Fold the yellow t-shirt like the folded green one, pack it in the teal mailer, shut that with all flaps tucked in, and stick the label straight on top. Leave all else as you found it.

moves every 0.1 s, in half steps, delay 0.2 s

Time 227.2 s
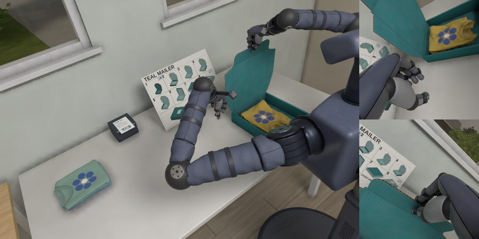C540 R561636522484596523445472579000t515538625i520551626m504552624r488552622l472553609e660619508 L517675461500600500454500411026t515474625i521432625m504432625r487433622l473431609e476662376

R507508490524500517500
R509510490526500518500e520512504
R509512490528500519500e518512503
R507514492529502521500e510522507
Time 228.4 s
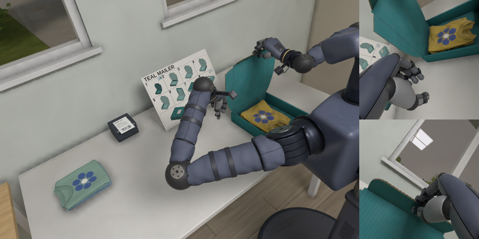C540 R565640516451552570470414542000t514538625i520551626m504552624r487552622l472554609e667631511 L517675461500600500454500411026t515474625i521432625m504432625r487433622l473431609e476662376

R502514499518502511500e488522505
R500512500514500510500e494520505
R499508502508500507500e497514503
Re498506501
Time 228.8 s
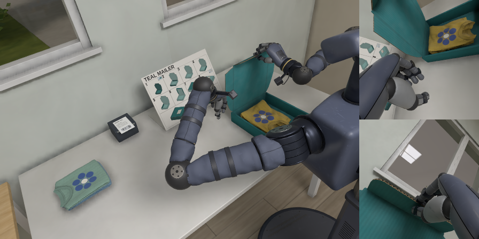C540 R566641515447537577479407530000t514538625i520551626m504552624r487552622l472554609e665635512 L517674461500600500454500411026t515474625i521432625m504432625r487433622l473431609e476661376

hold
hold
R499506502t502518493i500490496m500498499l500499500
R499508502498500499500t501506498i500497499m500499500r500499500
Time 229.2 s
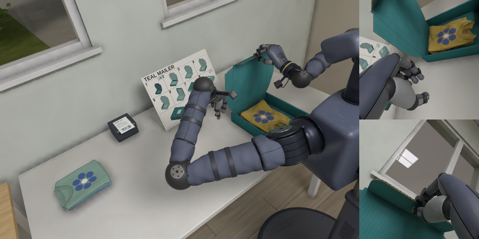C540 R566642515446531578482405525000t514538625i520551626m504552624r487552622l472553609e665637512 L517675461500600500454500411026t515474625i521432625m504432625r487433622l473431609e476662376

R500510500496500499500t500499500i500501500m500501500r500501500l500501500
R500512500496500499500t500498500i499502501m500502500r500502500l500502500
R500516500494500498500t500497500i499503501m500503500r500503500l500502500
R502518501495500496500t500495500i499504500m500504500r500504500l500502500
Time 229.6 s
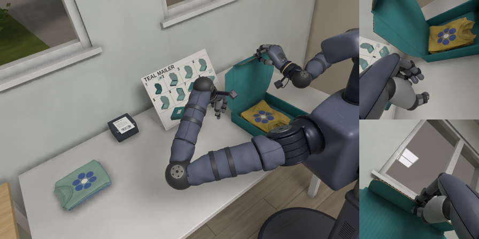C540 R566642515446531578482405526000t514538625i520551626m504552625r487552622l472553609e665637513 L517675461500600500454500411026t515474625i521432625m504432625r487433622l473431609e476661376

R502518501493500494500t500490500i500508498m500511500r500514500l500510500
R502520501492502493500t501483500i501522496m500522500r500518499l501522499
R502520499491502495500t501487499i502523494m501521498r502514498l502522498
R502520499489500495500i502519495m501514499r501508499l502515498e502500501
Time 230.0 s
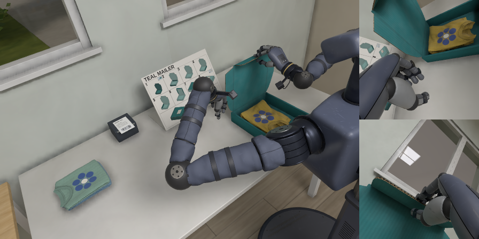C540 R567644513446535577480406529014t514532625i519560628m503561625r487561623l472560610e665638513 L517675461500600500454500411026t515474625i521432625m504432625r487433622l473431609e476662376

R503516497490500493500i501504500m500499500l502508498e501492498
R504516495490500493500i500494503m500494501l501504499
R501518496490500493500i500491503r500497500l501500500
R500518500488500492500l500497501
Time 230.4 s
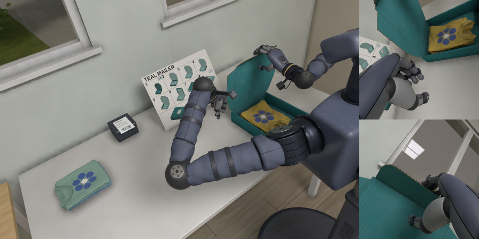C540 R567648513448542574476409535048t515519624i521583622m504580624r488578622l474585607e665638513 L517675461500600500454500411026t515474625i521432625m504432625r487433622l473431609e476662376

R502518501488500492500m500497500r500497500l500496501
R501518502488500492500i499497500r500497500l499496501
R499518504488500490500i499496500
R496518507488500490500m500496500l499497501
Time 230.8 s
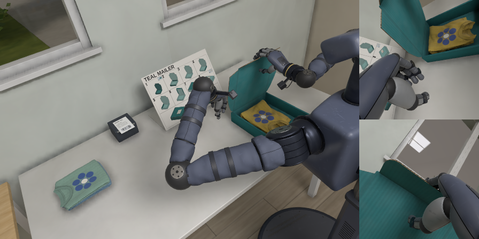C540 R568651512450550571472413541043t515519624i521577625m504576625r488577622l474584608e666638512 L517674461500600500454500411026t515474625i521432625m504432625r487433622l473431609e476662376

R496514507490500493500i500497500m500498500r500497499l500496501
R496510505491500495500i500497500m500501500l500495501
R498508506492500498500l500495501
R498508506492500498500l500495501
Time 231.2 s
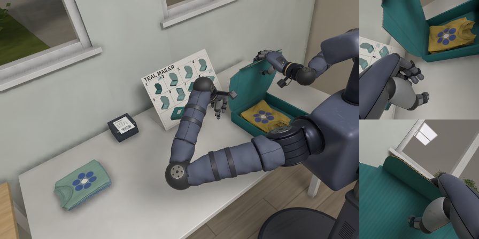C540 R568654512454559566466419548040t515519624i521575625m504573625r488575622l473581609e666637512 L517675461500600500454500411026t515474625i521432625m504432625r487433622l473431609e476662376

R496508505495500496500r500501501
R496504505496500499500i500501500
Ri500502500
hold
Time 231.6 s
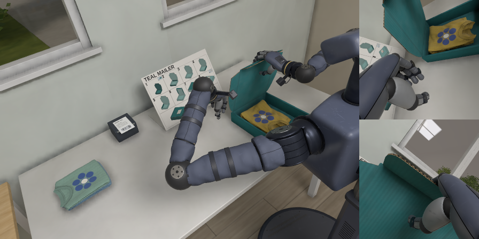C540 R568655512456563564464423552040t515519624i521572625m504574625r488574621l473577610e666637512 L517675461500600500454500411026t515474625i521432625m504432625r487433622l473431609e476662376

hold
R499496502t500501500i500499500m500499500r500497500l500501500
R499490504t500508499i500495499m500497499e502488499
R498482506501500502500t501516498i500491499m500495499
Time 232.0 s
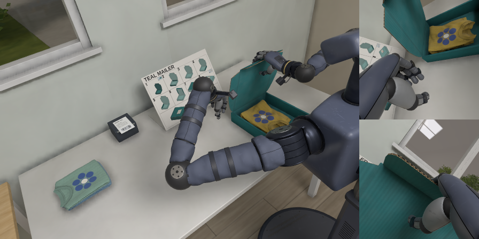C540 R567655512456564563463423553040t515519624i521574625m504574625r488574622l473576610e666637512 L517675461500600500454500411026t515474625i521432625m504432625r487433622l473431609e476662376

R499478504t501521496i500489498m500494499
R499474504503500503500i500492498m500494499l500501500
R499472504t499489502i500506501m500502501l500497499
R497470503503500503500t499483504i500510502
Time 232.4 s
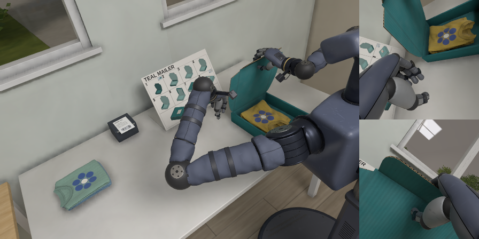C540 R567652513456564563464423553019t516534622i521565624m504570624r488572622l473577610e667635512 L517675461500600500454500411026t515474625i521432625m504432625r487433622l473431609e476662376

R496472505505500504500i500510502
R496476505505500504500i500503500e501484496
R496478505505500504500i500499500e499484496
R496482505505500504500e499492498
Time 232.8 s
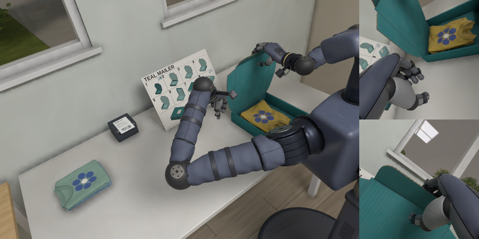C540 R566645515454560565466420550034t515523624i521573626m504571625r488572622l473574609e667633512 L517675461500600500454500411026t515474625i521432625m504432625r487433622l473431609e476662376

R497486503e500498500
R499492502502500501500
hold
R500500500
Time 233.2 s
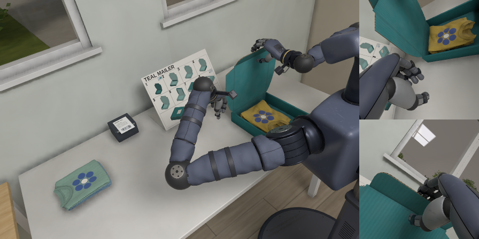C540 R565641516453558567468418548034t515522625i521571625m504571625r488572622l473574609e667630511 L517675461500600500454500411026t515474625i521432625m504432625r487433622l473431609e476662376

hold
Rt500505500i500496500m500496500r500495500l500495501
R500496500495500496500t500506500i500495500m500495500l500494501
R500494500490500493500t500506500i500495500m500495500r500494500l500495500
R500490500484500489500t500505500i500495500m500495500r500494500l500495500
R500488500482500489500t500505500i500495500m500495500r500494500l500495500
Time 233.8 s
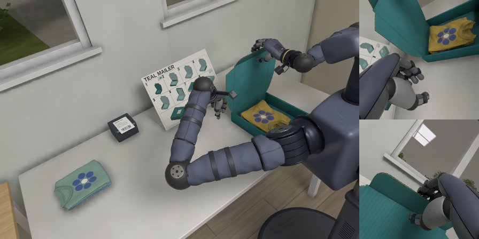C540 R565641516454559566467419549027t515526625i521568626m504568625r488568622l473570609e667630511 L517675461500600500454500411026t515474625i521432625m504432625r487433622l473431609e476662376

R500488500481500486500t500505500i500494500m500495500r500494500l500495500
R500488500481500486500t500505500i500494500m500495500r500494500l500495500
R498490499484500489500t500505500i500494500m500495500r500494500l500495500
R498492499488500492500t500505500i500494500m500495500r500494500l500495500
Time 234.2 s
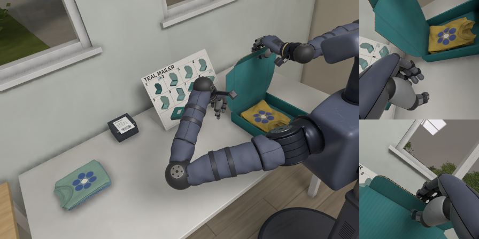C540 R566640516459569559461428557016t515531625i521562626m504563625r488562622l473564609e667626510 L517675461500600500454500411026t515474625i521432625m504432625r487433622l473431609e476662376

R500494500493500496500t500505500i500494500m500494500r500494499l500495500e501488496
Rt500505500i500494500m500494500l500495500e503490497
Rt500502499i500498499m500499499r500499499l500494500
Rt500507497i500496498m500500499r500498499l500495500
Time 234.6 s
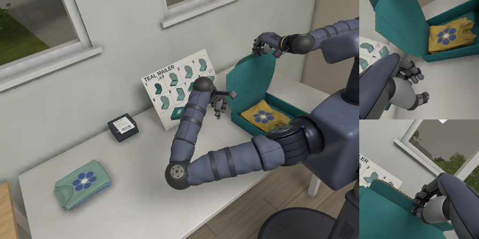C540 R565638515465579551455438565002t515538625i521554626m504555626r487554622l473557609e667623509 L517675461500600500454500411026t515474625i521432625m504432625r487433622l473431609e476662376

Rt501513495i500494497m500499498
Rt501516494i500493497m500497498
Rl501498499
Rm500498499r501498499
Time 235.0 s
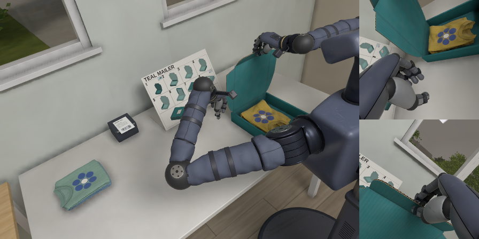C540 R565638515465579551455438565000t515539624i522552625m504553624r488553621l473552610e667623509 L517675461500600500454500411026t515474625i521432625m504432625r487433622l473431609e476661376

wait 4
R501498498
hold
hold
hold
R503502497505500504500
R504504495510500507500
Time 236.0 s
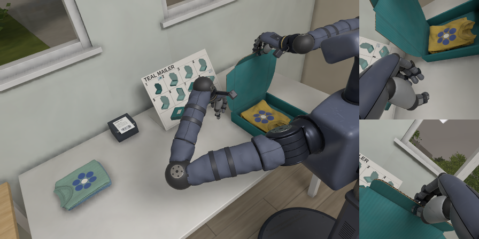C540 R566638515465579551455438565000t515539624i522552625m504553624r488553621l473552610e667623509 L517675461500600500454500411026t515474625i521432625m504432625r487433622l473431609e476661376

R504506495514500510500
R504508495515500513500
R504510495517502513500
R504512495519502514500
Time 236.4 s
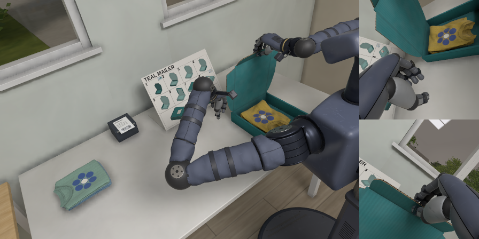C540 R566638514461573556458432560000t515539624i522552625m504553624r488553621l473552610e668624509 L517675461500600500454500411026t515474625i521432625m504432625r487433622l473431609e476661376

R503514497521500514500
R503516497522500517500e494520505
R503518497522502517500
R502518499524500517500
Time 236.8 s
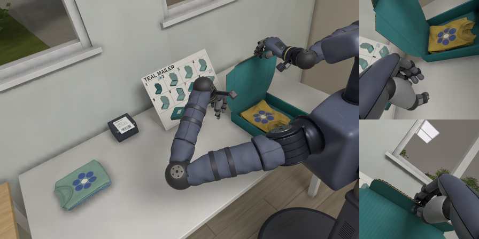C540 R566639514455562565465421551000t515539624i522553625m504553624r488553621l473553610e667629511 L517675461500600500454500411026t515474625i521432625m504432625r487433622l473431609e476661376

R500520500524500517500
R500524500524500517500
R499524502525500520500e482534505
R499524504525500520500t502513495i499492497r500498499l502497499e484532506
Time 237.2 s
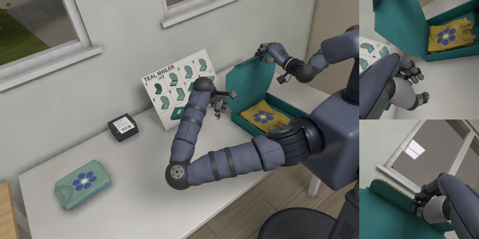C540 R567642513448540575477408533000t515540624i522553625m504553624r488553621l473553610e666634512 L517675461500600500454500411026t515474625i521432625m504432625r487433622l473431609e476662376

R496526505525500520500e480536505
R496528505524500517500
R495530509524500517500e486546504
R493530510524500517500e489562503 Le499494496
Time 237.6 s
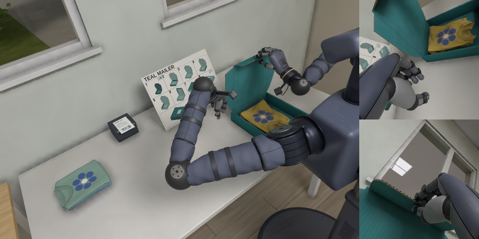C540 R567644513444516581491401513000t516540624i522553625m504554624r487553622l473553610e662641513 L517674461500600500454500411026t515474625i521432625m504432625r487433622l473431609e476661376

R492532512522500517500e492566500
R492530512522500517500e492562498
R490526514521500514500m500496499l500499499e493556496
R490524514519500514500e495554494
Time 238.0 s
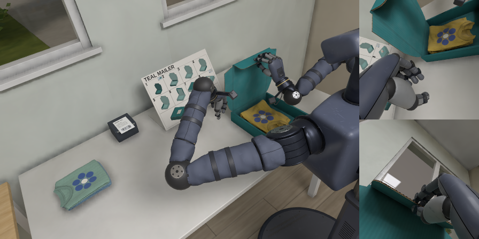C540 R566649514443493582504400494000t516540624i522553626m504554624r487554621l474552609e660652513 L517675461500600500454500411026t515474625i521432625m504432625r487433622l473431609e476661375

R490522512517500513500e496554493
R490520512516500511500e496550491
R490520514512500508500
R490518512510500507500
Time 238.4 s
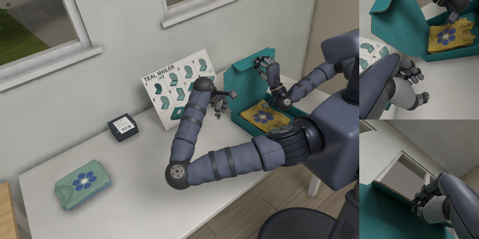C540 R565652517446474580515404478000t516540624i522553626m504554625r487554622l473552609e658664512 L517674461500600500454500411026t515474625i521432625m504432625r487433622l473431609e476661376

R493514508
hold
Rt502512496i498491497m501495498l500501500
hold
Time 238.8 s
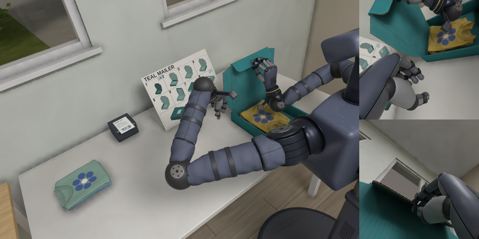C540 R564653518447464577521407470000t515540624i522554626m503554625r487554622l473551609e657668511 L517675461500600500454500411026t515474625i521432625m504432625r487433622l473431609e476661375

hold
R497510503500500500500
R496512505502498501500e501516496
R493514508504498501500e502524494
R493514508504500501500e498524493
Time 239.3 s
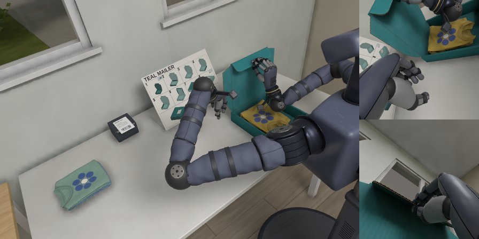C540 R563653518447463577521407470000t515540624i520554626m504554625r487554622l473552609e656669511 L517675461500600500454500411026t515474625i521432625m504432625r487433622l473431609e476661375

R494514507504500501500
R494514507502500501500
hold
R497510503498500499500
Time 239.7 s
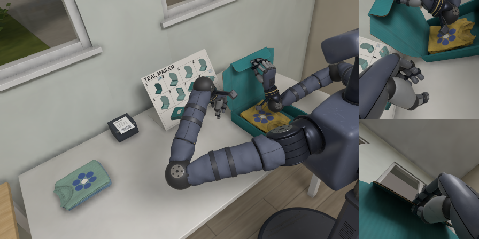C540 R563654519448458574524409466000t515540624i520554626m504555625r487554622l473552609e656672510 L517674461500600500454500411026t515474625i521432625m504432625r487433622l473431609e476661375

hold
hold
R499508502495500496500t501506498i500495498m500497498r500498499
R501506498492500493500t500499500i500499500m500499500r500499500
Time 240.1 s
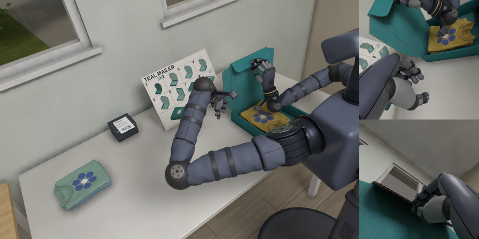C540 R563654519448457574525410465000t515540624i520554626m504555626r487554622l473552609e656673510 L517675461500600500454500411026t515474625i521432625m504432625r487433622l473431609e476661375

R503502497488502492500t500498500i500501500m500501500r500501500l500502500
R504500495488502492500t500497500i500502500m500502500r500502500l500503500
R504498493486500490500t500496500i499503499m500503499r500504499l500505500
R507496492484500489500t500492500i499510500m500506499r500504498l500509500
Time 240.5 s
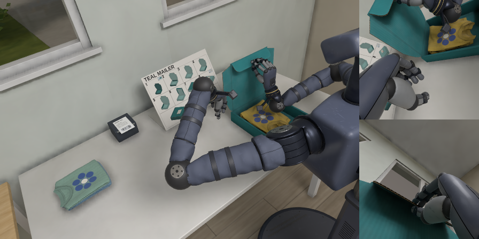C540 R563654519447464577521407470004t515538624i520557627m504558626r487557623l473553609e657672510 L517675461500600500454500411026t515474625i521432625m504432625r487433622l473431609e476661375

R507492492484502489500t500489500i500513498m500511499r500510499l499514501
R507490492485502487500i501511497m501511498r500511499
R507488492483500487500i501503499m501508498r501508499l500508500
R507488492482500489500i501498501m500501500r502504499e513484504
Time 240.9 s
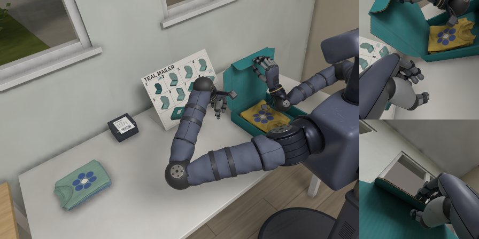C540 R564653516445476580513403480025t515529624i520569626m504568626r487567622l473566609e661671511 L517675461500600500454500411026t515474625i521432625m504432625r487433622l473431609e476661375

R510490486482500489500m499496501r501499500l500502500e512484503
R513494483484500489500i501496500r500497501e512490501
R517496476486500490500i500496499m500497500r499496501l499500500e513498499
R520498473486500490500m500498500l500499500e511498499
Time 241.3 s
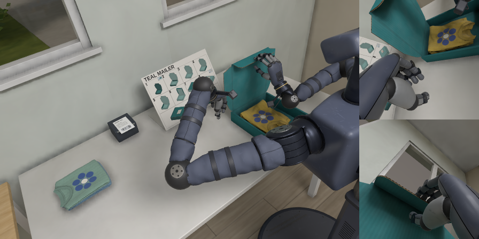C540 R566651514443492582504400493030t515526624i521570626m504571625r488572621l473572609e664668511 L517675461500600500454500411026t515474625i521432625m504432625r487433622l473431609e476661375

R520500475486500492500r500499500e506496500
R517500476488500492500
R514502479492500493500i500498500
R511502484493500496500
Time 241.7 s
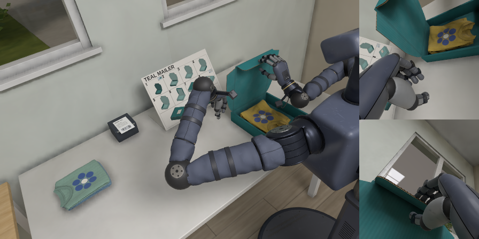C540 R570652508443505582497400504028t515525624i521568625m504569626r487569622l473571609e667667511 L517675461500600500454500411026t515474625i521432625m504432625r487433622l473431609e476661375

R507502492
hold
hold
R500500500
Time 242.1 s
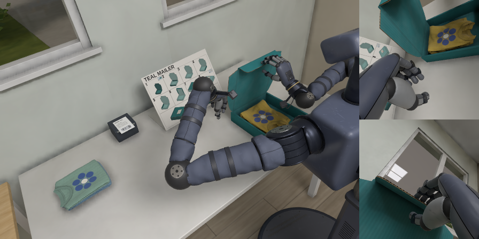C540 R572652505443510582494401508028t515525624i521568626m504569626r487569622l473571609e667668511 L517675461500600500454500411026t515474625i521432625m504432625r487433622l473431609e476661375

R500498500
R502486501498500499500
R501474502497500497500i500499499
R507474506497496497500
R513478506497492497500i500501500
R522484502495488496500e549474497
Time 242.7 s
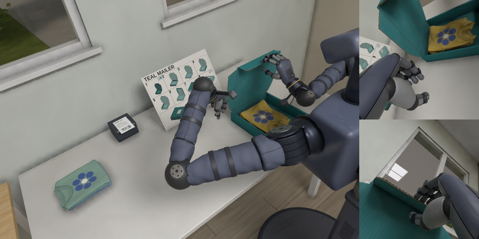C540 R572649506443512582493401509027t515525624i521567625m504568625r487569622l473571609e667666511 L517675461500600500454500411026t515474625i521432625m504432625r487433622l473431609e476661375

R529490502495486496500e562474493
R529494502497486497500e564482487
R524498503498490499500e553488488
R514500502498494499500
